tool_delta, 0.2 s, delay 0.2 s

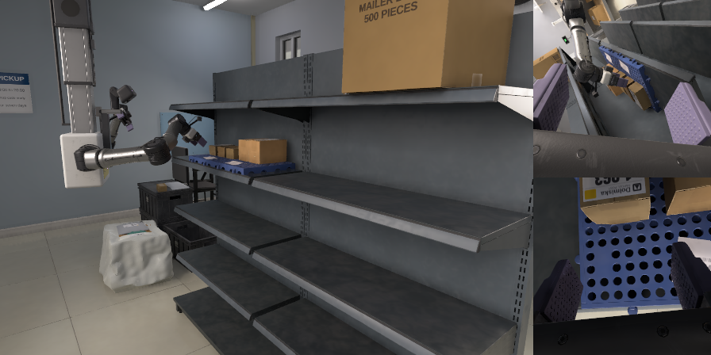R -379 161 1982, 58 66 47, 63 0 -78, 86. L -882 56 2219, 45 49 -75, 25 73 63, 94. Base. Camera 915, 0 18 98, 100 0 0

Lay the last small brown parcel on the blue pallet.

R435507422507499493500 L500500500 B500500500
